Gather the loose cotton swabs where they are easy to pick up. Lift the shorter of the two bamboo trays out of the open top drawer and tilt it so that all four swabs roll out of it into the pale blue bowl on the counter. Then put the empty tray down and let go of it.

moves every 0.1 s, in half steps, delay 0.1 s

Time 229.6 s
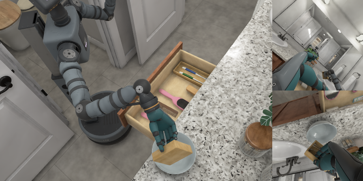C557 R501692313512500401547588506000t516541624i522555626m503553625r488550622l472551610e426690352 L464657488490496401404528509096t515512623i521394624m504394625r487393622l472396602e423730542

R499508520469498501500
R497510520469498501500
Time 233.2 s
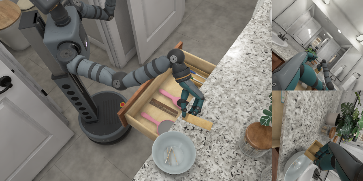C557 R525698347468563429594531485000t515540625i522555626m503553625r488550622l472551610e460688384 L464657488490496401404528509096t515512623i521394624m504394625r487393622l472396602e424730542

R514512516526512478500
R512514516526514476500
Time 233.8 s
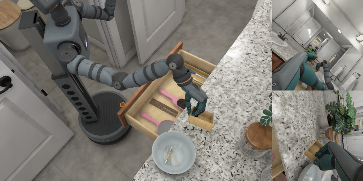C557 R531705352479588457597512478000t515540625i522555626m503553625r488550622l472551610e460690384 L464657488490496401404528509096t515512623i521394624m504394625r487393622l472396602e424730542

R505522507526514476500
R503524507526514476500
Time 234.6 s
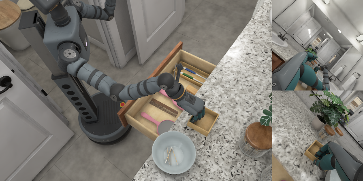C557 R534717356508600497590492458000t515540625i522555626m503553625r488550622l472551610e453707379 L464657488490496401404528509096t515512623i521394624m504394625r487393622l472396602e424730542

R500542502519510481500
R500550502514506488500
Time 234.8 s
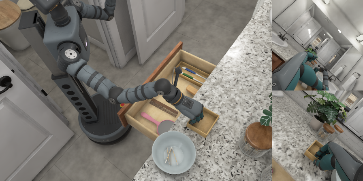C557 R535722356515599505588489453000t515540625i522555626m503553625r488550622l472551610e450712379 L464657488490496401404528509096t515512623i521394624m504394625r487393622l472396602e424730542

R497546504507504495500
R497534504
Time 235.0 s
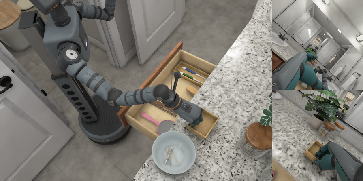C557 R535728356518598508587488452000t515540625i522555626m503553625r488550622l472551610e449716379 L464657488490496401404528509096t515512623i521394624m504394625r487393622l472396602e424730542

R498522502
R496512501
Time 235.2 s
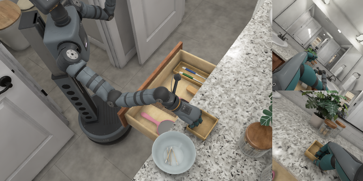C557 R535730356518598508587488451000t515540625i522555626m503553625r488550622l472551610e448717379 L464657488490496401404528509096t515512623i521394624m504394625r487393622l472396602e424730542

R496504501
hold
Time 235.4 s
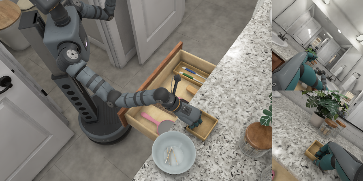C557 R535731356518598507587488452000t516540625i522555626m503553625r488550622l472551610e448717379 L464657488490496401404528509096t515512623i521394624m504394625r487393622l472396602e424730542

hold
Rt497519492i498487495m501496498r501497498
R498500502t500499500i500499500m500499500r500499500
R498498502i500501500m500501500r500501500l500501500
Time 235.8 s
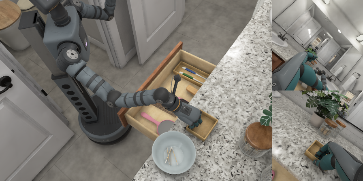C557 R535731356518598507587488452000t516539625i521556626m504553625r488550622l472551610e448717379 L464657488490496401404528509096t515512623i521394624m504394625r487393622l472396602e424730542

R498496502t500499500i501502500m500502500r500502500l500502500
R498488502t499499500i500502500m500503500r500503500l500503500
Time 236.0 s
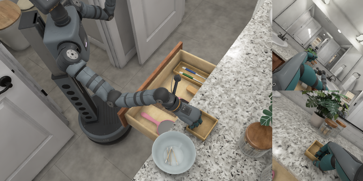C557 R535731356517598507587488452003t516538625i522557626m504554625r488551622l472551610e448717379 L464657488490496401404528509096t515512623i521394624m504394625r487393622l472396602e424730542

R498476502t499498500i500502500m500503500r500503500l500504500
R496458501t499492499i500507499m500508500r500508499l500511500
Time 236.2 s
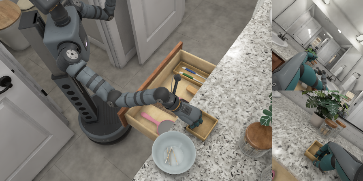C557 R535729356517598507587488452006t515537625i522558626m504556625r488553622l472554609e448716379 L464657488490496401404528509096t515512623i521394624m504394625r487393622l472396602e424730542

R493442503499500496500t500488499i500512499m500513500r500512500l500513500
R483430507494502487500t500484500i500515500m500513500r500515500l499517500
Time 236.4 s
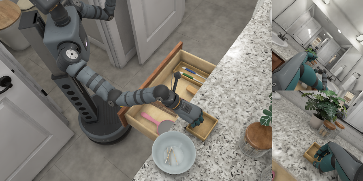C557 R535723356519598507587487452018t515531624i522564625m504563625r488559621l472562610e449714379 L464657488490496401404528509096t515512623i521394624m504394625r487393622l472396602e424730542

R472426514489504480500t500483500i499516500m500515500r500517501l500517500
R461434518486504475500t500483500i499517500m500516500r500518500l498520500e474526488
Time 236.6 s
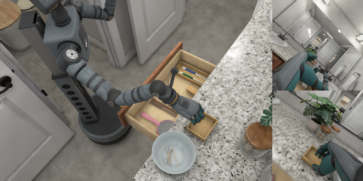C557 R532714357526597502584478451038t515520625i521575626m504572625r488570622l471573610e448715378 L464657488490496401404528509096t515512623i521394624m504394625r487393622l472396602e424730542

R452442521486504472500t500483500i500517500m500518501r500521500l500519499
R450446522486504472500t500482500i500517500m500520500r500517501l501517496
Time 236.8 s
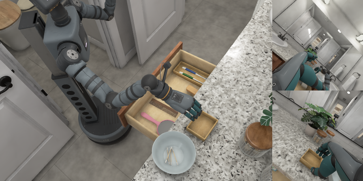C557 R528708359536593497581467451060t515510625i521586626m503583626r488582622l470587610e444719376 L464657488490496401404528509096t515512623i521394624m504394625r487393622l472396602e424730542

R452450521488504476500t500483500i500514500m500519500r500519500l502514495
R463462518492502485500t500484498i500514498m501517499r500515499l501512494
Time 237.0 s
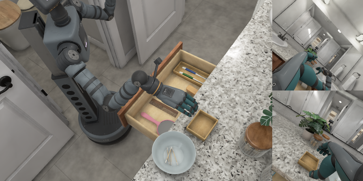C557 R523702361545589491576456452084t515498625i521597626m503596626r488594623l472596606e441722376 L464657488490496401404528509096t515512623i521394624m504394625r487393622l472396602e424730542

R474474512t500490498r500511499l500508496
R487486506r500507499
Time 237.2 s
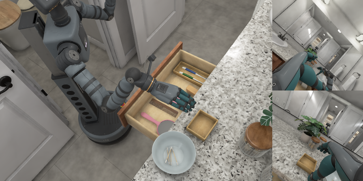C557 R520699363548587490575454452096t515490624i521604624m504605625r488603622l472603603e440723375 L464657489490496401404528509096t515512623i521394624m504394625r487393622l472396602e424730542

R494494501500500500500l500502499
Rr500502500
